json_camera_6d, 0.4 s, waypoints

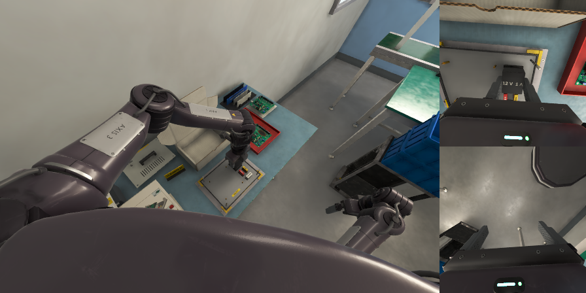R 506 273 645, 0 53 85, -99 -15 9, 110. L 80 75 771, 1 53 85, 73 -58 36, 43. Base. Head 10 58. Camera 741, 0 -53 -85
{"right": {"position": [0.506, 0.273, 0.645], "rotation": [-0.172, 0.835, -0.522, -0.985, -0.146, 0.092], "gripper": 0.110}, "left": {"position": [0.080, 0.075, 0.771], "rotation": [-0.686, -0.612, 0.392, 0.727, -0.583, 0.363], "gripper": 0.043}, "base": [0.000, 0.000, 0.000], "head": [0.173, 1.011]}

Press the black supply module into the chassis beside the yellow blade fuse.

{"right": {"position": [0.506, 0.273, 0.645], "rotation": [-0.172, 0.836, -0.522, -0.985, -0.145, 0.093], "gripper": 0.110}, "left": {"position": [0.080, 0.083, 0.783], "rotation": [-0.686, -0.612, 0.393, 0.727, -0.582, 0.363], "gripper": 0.033}, "base": [0.000, 0.000, 0.000], "head": [0.172, 1.011]}
